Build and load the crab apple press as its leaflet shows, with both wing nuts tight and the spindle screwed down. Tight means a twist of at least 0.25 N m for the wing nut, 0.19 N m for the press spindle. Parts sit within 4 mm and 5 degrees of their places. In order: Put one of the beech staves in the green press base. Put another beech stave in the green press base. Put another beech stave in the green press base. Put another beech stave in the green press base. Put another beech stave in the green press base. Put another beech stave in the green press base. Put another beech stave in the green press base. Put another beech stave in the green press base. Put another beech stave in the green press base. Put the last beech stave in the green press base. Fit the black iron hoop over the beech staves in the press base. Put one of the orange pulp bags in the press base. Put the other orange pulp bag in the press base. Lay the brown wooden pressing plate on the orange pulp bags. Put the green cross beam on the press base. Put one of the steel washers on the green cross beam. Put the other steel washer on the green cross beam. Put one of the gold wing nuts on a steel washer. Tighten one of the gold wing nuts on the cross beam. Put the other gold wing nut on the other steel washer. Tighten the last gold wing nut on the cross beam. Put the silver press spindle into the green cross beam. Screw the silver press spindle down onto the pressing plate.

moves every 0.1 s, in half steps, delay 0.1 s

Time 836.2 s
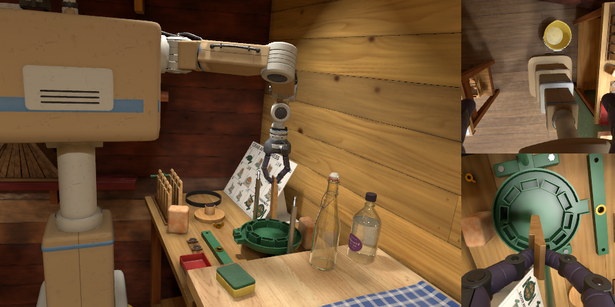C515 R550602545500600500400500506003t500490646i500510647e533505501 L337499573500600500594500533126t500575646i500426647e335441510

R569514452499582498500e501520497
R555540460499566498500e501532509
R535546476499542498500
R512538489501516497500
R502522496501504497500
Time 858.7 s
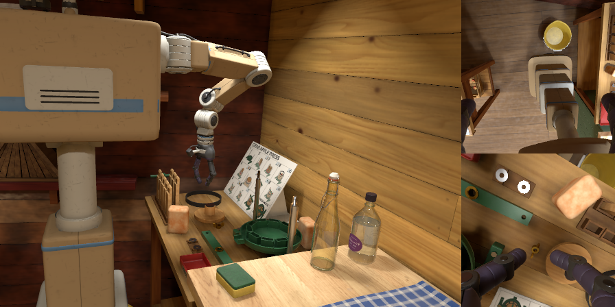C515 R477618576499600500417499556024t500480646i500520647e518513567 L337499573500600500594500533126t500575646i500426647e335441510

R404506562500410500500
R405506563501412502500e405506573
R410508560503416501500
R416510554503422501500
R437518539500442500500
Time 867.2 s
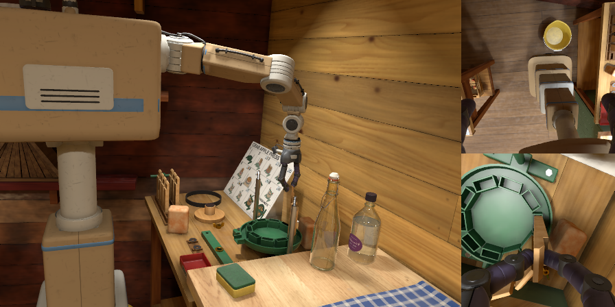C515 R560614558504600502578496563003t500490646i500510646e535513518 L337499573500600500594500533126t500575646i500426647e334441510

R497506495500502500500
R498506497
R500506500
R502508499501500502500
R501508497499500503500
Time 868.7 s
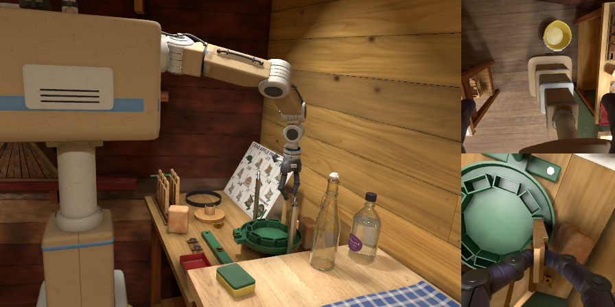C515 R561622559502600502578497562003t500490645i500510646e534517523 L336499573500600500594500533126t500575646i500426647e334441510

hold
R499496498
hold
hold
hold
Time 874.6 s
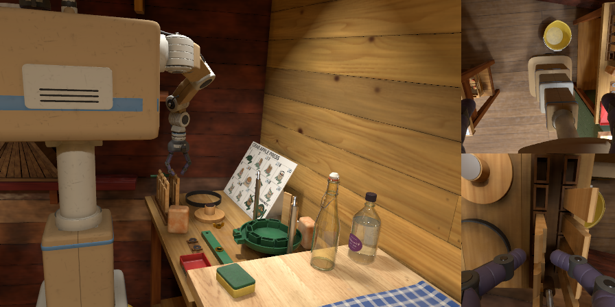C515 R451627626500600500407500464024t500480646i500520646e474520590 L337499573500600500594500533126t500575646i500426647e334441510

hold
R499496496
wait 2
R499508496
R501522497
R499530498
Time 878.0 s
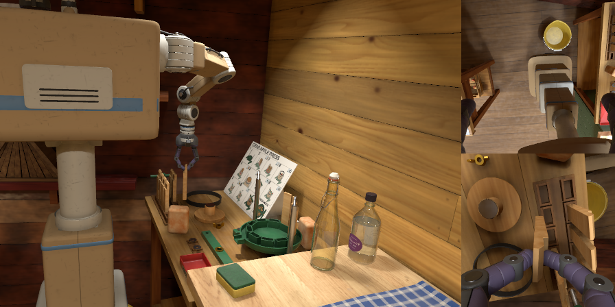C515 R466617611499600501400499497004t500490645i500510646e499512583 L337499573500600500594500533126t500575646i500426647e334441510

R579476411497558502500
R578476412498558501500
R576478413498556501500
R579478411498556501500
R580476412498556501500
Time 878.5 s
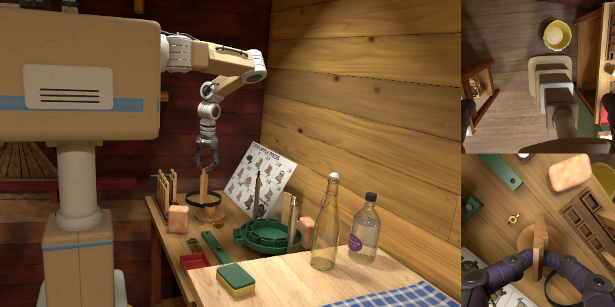C515 R488611588498600501413498549004t500490645i500510646e523509560 L337499573500600500594500533126t500575646i500426647e334441510

R580476415498556501500
R581478417498556501500
R582478421500558500500e535486378
R589476431500560500500e524490381
R598478442500562500500e511492390
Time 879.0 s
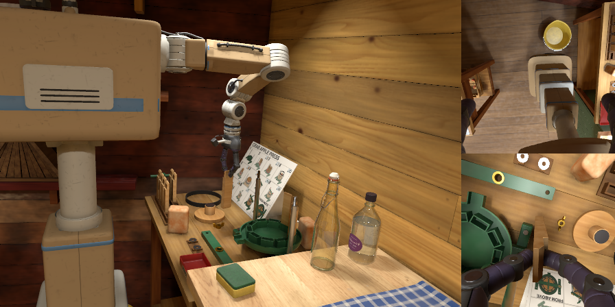C515 R511606567498600502451497587004t500490645i500510646e535505527 L337499573500600500594500533126t500575646i500426647e334441510

R607478457500564500500
R611478474500566500500
R612480493500562500500
R611488508501558497500
R593514515501548497500
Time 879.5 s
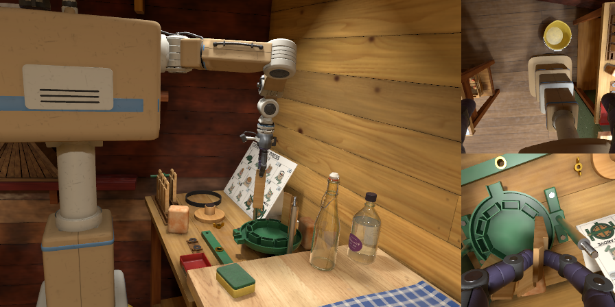C515 R541601562499600503507497600004t500490645i500510646e536502514 L337499573500600500594500533126t500575646i500426647e334441511

R570542517501538497500e502528545
R541550510501522497500
R514540503
R501522497
R498506497502500499500
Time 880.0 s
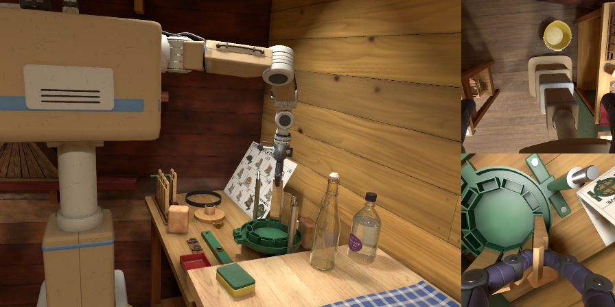C515 R551612565500600503526497597004t500490645i500510646e536507522 L337499573500600500594500533126t500575646i500426647e334441510

hold
hold
hold
hold
hold
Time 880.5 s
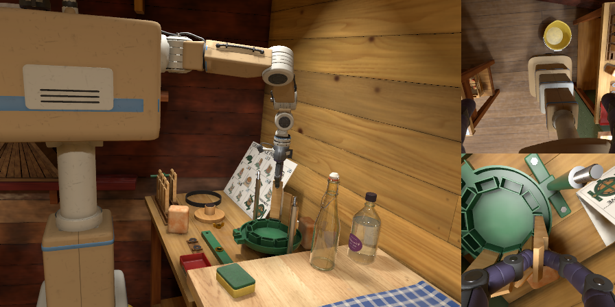C515 R551612565500600504526496597004t500490645i500510646e536507522 L337499573500600500594500533126t500575646i500426647e334441510

R494498499
hold
hold
hold
R499496496
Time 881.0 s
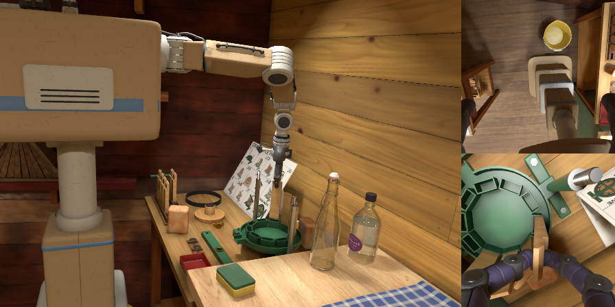C515 R551613565500600504526496597004t500490645i500510646e536507522 L337499573500600500594500533126t500575646i500426647e334441510

R501498494
R500502493
R500504493
R499506496
R498506497
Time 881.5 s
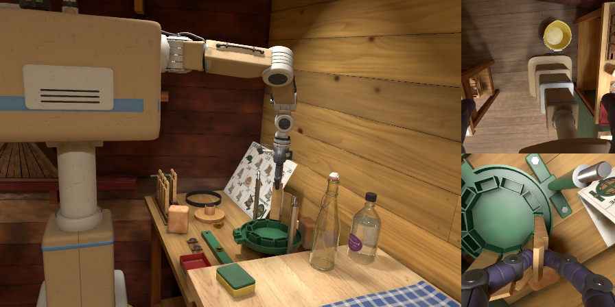C515 R551614564500600504526497597004t500490645i500510646e536508523 L337499573500600500594500533126t500575646i500426647e334441510

R497506499499500498500
R499508498
R499508498497500499500
R497506499
R497506499
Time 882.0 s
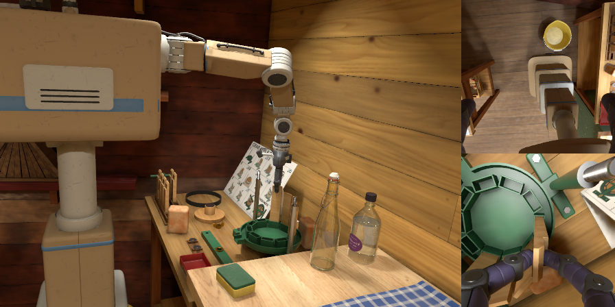C515 R551617565501600502526498597004t500490645i500510646e535509526 L337499573500600500594500533126t500575646i500426647e334441510

R498506497
R499506498
R499508498
R498508497
R498506497
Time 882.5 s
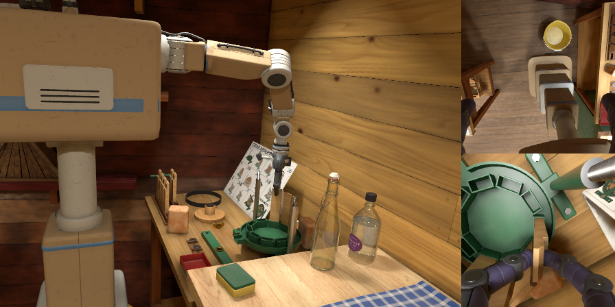C515 R551621565501600502526498597004t500490645i500510646e535510529 L337499573500600500594500533126t500575646i500426647e334441510

R498504497499500498500
hold
hold
hold
Rt500511495i500484492
Rt500501500i500498500e499494513
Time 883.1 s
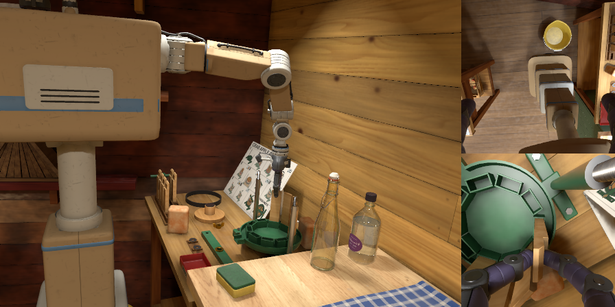C515 R551622565501600501526499597004t500489645i500510646e535510530 L337499573500600500594500533126t500575646i500426647e334441510

Rt500498500i500502500
Rt500496500i500503500
Rt500493500i500507500
Rt500492500i500508500
Rt500495501
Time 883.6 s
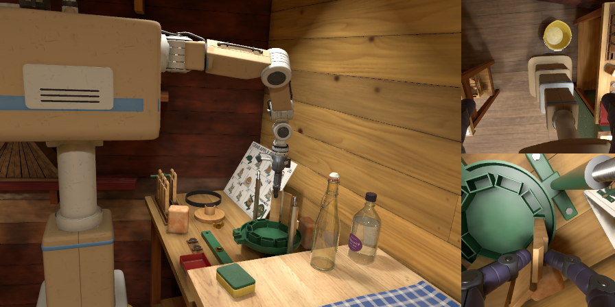C515 R551622565501600501526499597019t500482645i500517646e535509531 L337499573500600500594500533126t500575646i500426647e334441510

hold
hold
hold
Re500496510
hold
R498488497e501494504
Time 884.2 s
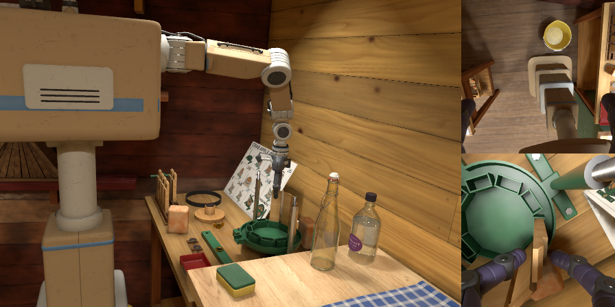C515 R551622565501600501526499597024t500480646i500520646e535508531 L337499573500600500594500533126t500575646i500426647e334441510

R498468497e502484489
R496440498
R490412500500496500500
R475400505499486498500
R448404517499470496500
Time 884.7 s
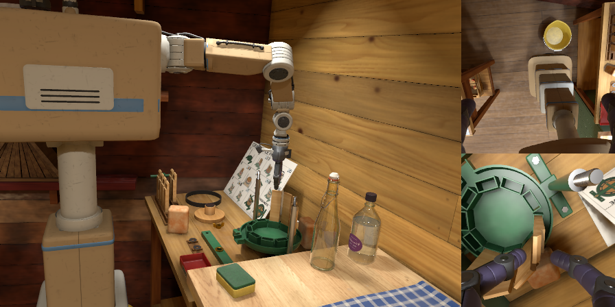C515 R550607565502600502523498597024t500480646i500520646e536502522 L337499573500600500594500533126t500575646i500426647e334441510

R420426529498454494500
R399460536499442491500
R385490541499434488500
R383506542500432490500
R382510541502432492500
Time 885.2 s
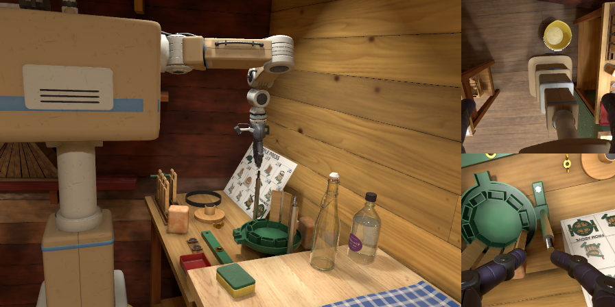C515 R526596575509600504474499597024t500480646i500520646e535500530 L337499573500600500594500533126t500575646i500426647e334441511

R381512539504432492500
R383512538506432491500
R384512539507432493500
R384512539508432494500
R385512541509432496500e447526588
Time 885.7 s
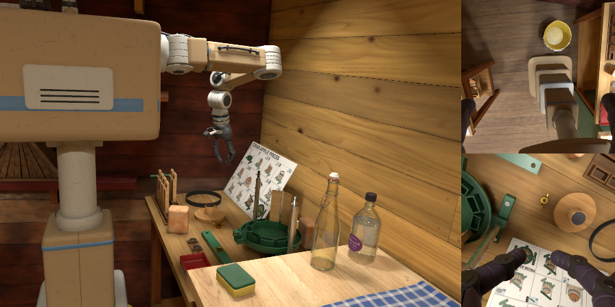C515 R494600587511598515422499562024t500480646i500520646e526509555 L337499573500600500594500533126t500575646i500426647e334441510

R386514540511432495500e437524585
R388512539511434495500e439522577
R385512538510434498500e440524564
R386512540512432499500e444526549
R391520536511436502500
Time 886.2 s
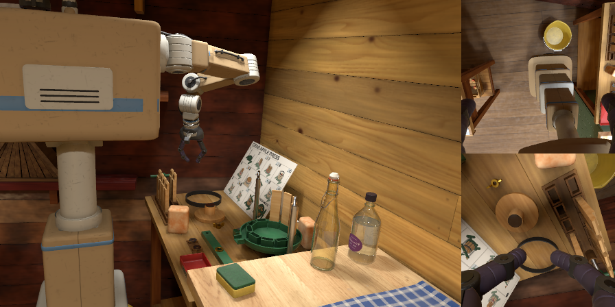C515 R463604599501596528400500503024t500480646i500520646e509515575 L337499573500600500594500533126t500575646i500426647e334441510

R404532533509442503500
R429542525507456503500
R463544513504478502500
R485536503504492502500
R498516497
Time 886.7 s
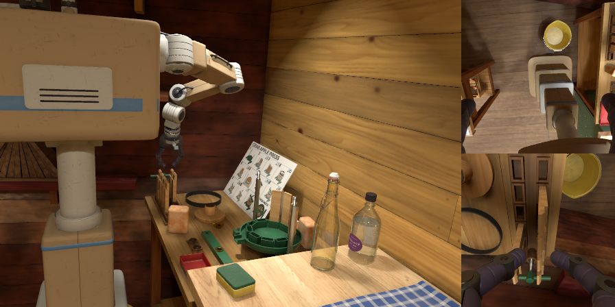C515 R444615606488594532406500465024t500480646i500520646e501523579 L337499573500600500594500533126t500575646i500426647e334441510

R501502497501500502500
hold
hold
R499498496
R499506496e505526489 L498508497e500510500
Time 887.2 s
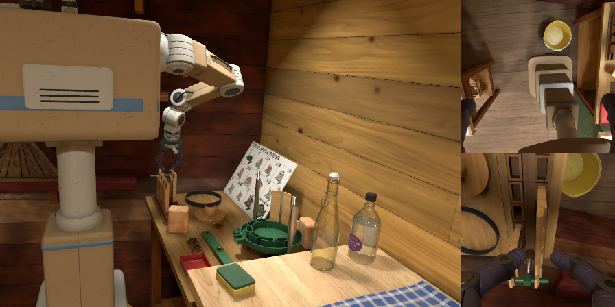C515 R444616606488594532407500464024t500480646i500520646e501524578 L337499573500600500594500533126t500575646i500426647e334441510

R498522497e511560480 L498524494e499524498
R501536497e510580476 L498536494e499540503
R502538499e508580477 L499540496e502546506
R501536497e505574479 L498538497e503546505
R499522498e502558482 L498524497e503532505
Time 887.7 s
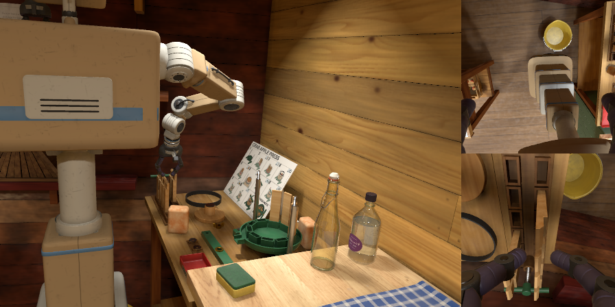C515 R444625606488594532407500464024t500480646i500520646e504542572 L337507573500600500594500533126t500575646i500426647e334450509

Re500534486
L498498494
hold
hold
hold
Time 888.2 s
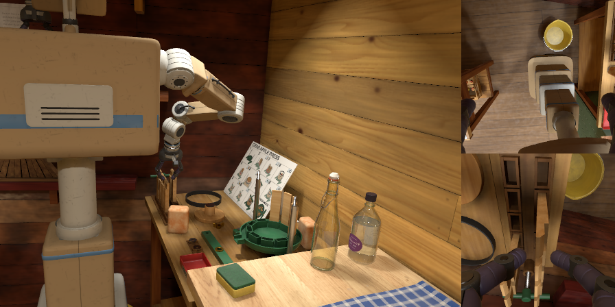C515 R444627606488594532407500464024t500480646i500520646e504546570 L337509573500600500594500533126t500575646i500426647e334451509

R498514494
R498530494
R498534494
R499532496
R499518498
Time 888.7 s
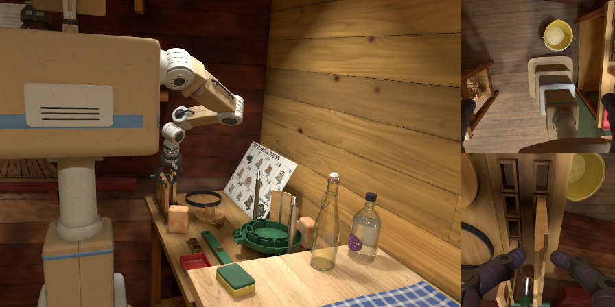C515 R444633606488594532407500464024t500480646i500520646e504550569 L337509573500600500594500533126t500575646i500426647e334451509

hold
hold
hold
Rt500505500i500496501
hold
Rt500505500i500496500
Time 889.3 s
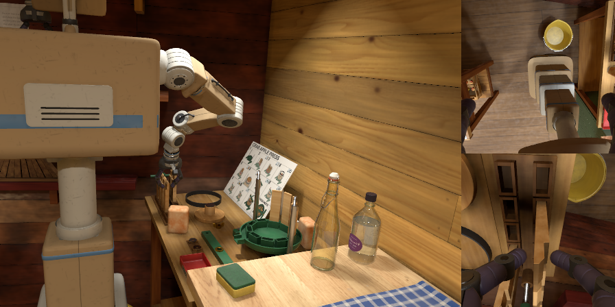C515 R444635606488594532407500464020t500482646i500519647e504550568 L337509573500600500594500533126t500575646i500426647e334451509

Rt500505500i500494500
Rt500505500i500494500
Rt500505500i500495500
Rt500505500i500494500
Rt500504498i500492497
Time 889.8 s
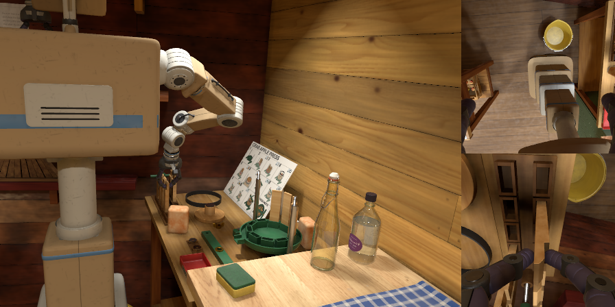C515 R444635606488594532407500464007t500489647i500513648e504550568 L337509573500600500594500533126t500575646i500426647e334451509

Rt500512494i500480490
Rt500519489i500471482
Rt500520488i500470482
Rt500521489i500470483
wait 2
R498478497
R501456497500498500500
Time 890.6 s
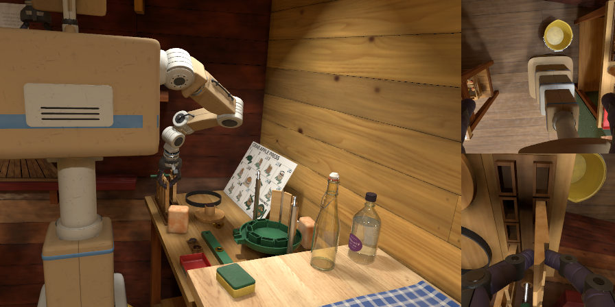C515 R444635606488594532407500464003t500491645i500511646e504549569 L337509573500600500594500533126t500575646i500426647e334451509

R513432494500494500500
R531422488500490500500
R563440478500480500500
R593464469499468498500
R607476462500462500500
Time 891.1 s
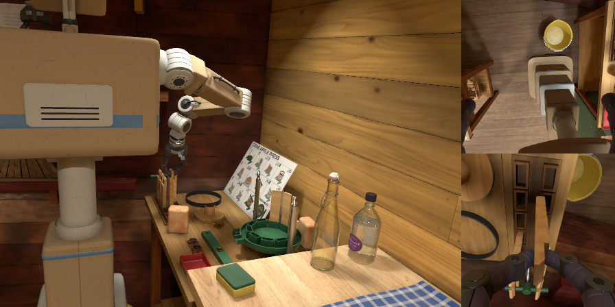C515 R454620603484594531411500454003t500491645i500511646e518536563 L337509573500600500594500533126t500575646i500426647e334451509

R611478457498460501500
R609478454498458501500
R605478451498460501500
R602478446501460502500
R600478440501460502500
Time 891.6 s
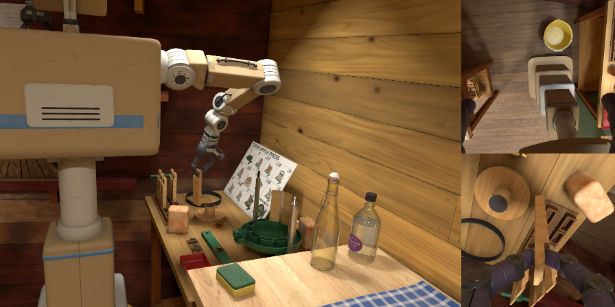C515 R483615591474594522434499425003t500491645i500511646e531509544 L337509573500600500594500533126t500575646i500426647e334451509

R596478435498460501500e505432458
R593478431498462501500e501446460
R587478430500462500500e497454471
R585480426500462500500
R584480425500462500500
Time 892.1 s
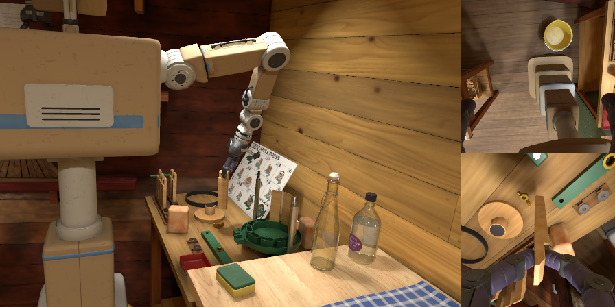C515 R508609573467594511466499406003t500491645i500511646e531493535 L337509573500600500594500533126t500575646i500426647e334451509

R584480425500462500500
R586480423497462499500
R586480423497462499500
R583480423500462500500
R583480423500462500500
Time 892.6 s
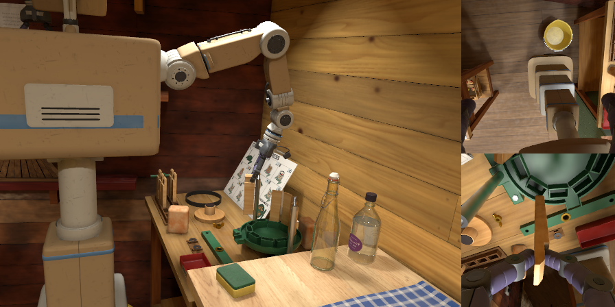C515 R532605553465594498501498400003t500491645i500511646e530488534 L337509573500600500594500533126t500575646i500426647e334451509

R583480423499462498500
R580488425499464498500
R571514434499468498500
R556542447499474498500
R532550468499484498500
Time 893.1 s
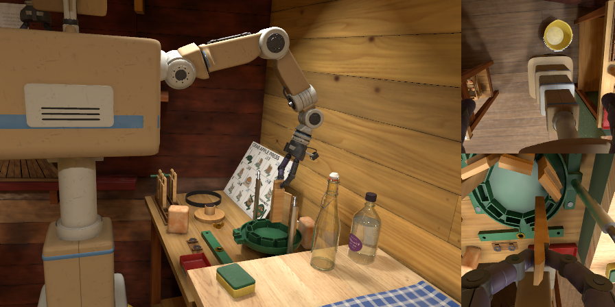C515 R553605534468594487532498405003t500491645i500511646e532497536 L337509573500600500594500533126t500575646i500426647e334451509

R511542488
R501524497
R498508497
hold
hold
